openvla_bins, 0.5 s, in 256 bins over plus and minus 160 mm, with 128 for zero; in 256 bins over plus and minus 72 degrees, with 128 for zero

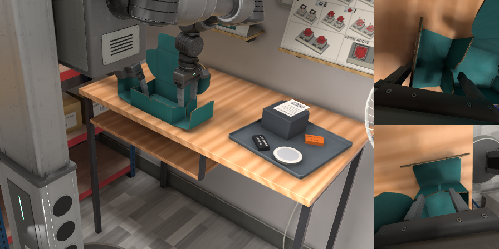R 0 -89 1539, -3 85 53, -61 40 -68, 60. L -201 -128 1679, 23 84 49, 75 16 -64, 110. Base. Camera 1584, 5 -86 -51

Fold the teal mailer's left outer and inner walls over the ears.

128 128 128 128 128 128 144 136 104 111 118 135 115 254 128 128 128
